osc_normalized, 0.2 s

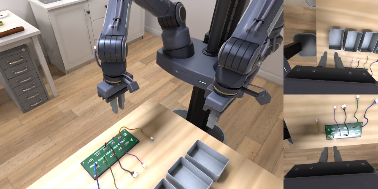R 579 -77 150, 1 0 -100, 100 -9 1, 18. L 460 208 178, 0 -1 -100, 100 -9 0, 23. Camera 906 283 634, -59 -46 -66, -62 78 0

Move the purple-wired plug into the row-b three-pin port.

[-0.025, -0.007, 0.019, 0.000, 0.000, 0.000, 0.68, 0.000, 0.000, 0.000, 0.000, 0.000, 0.000, 0.58]
